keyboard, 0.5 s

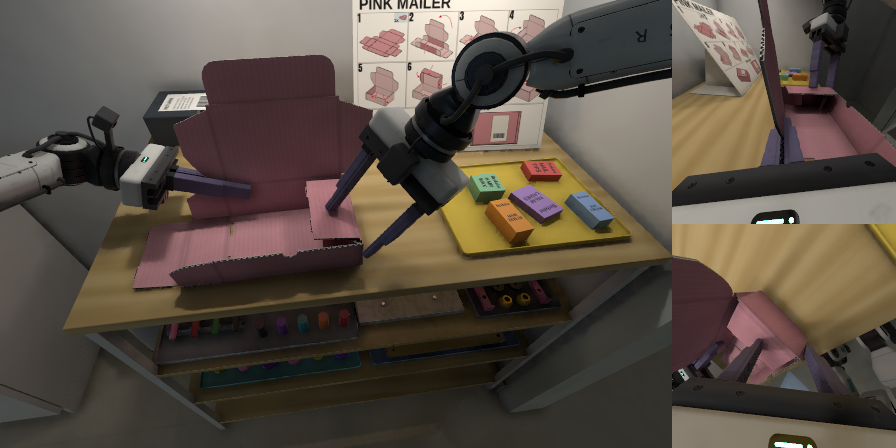R 26 353 315, -47 88 3, 61 35 -72, 79. L -159 368 411, 95 30 8, 14 -19 -97, 3. Head -8 48. Camera 422, 0 74 67, 100 0 0

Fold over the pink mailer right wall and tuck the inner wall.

R> d9 f1 w1 i6 q17 l9 x1 L> x3
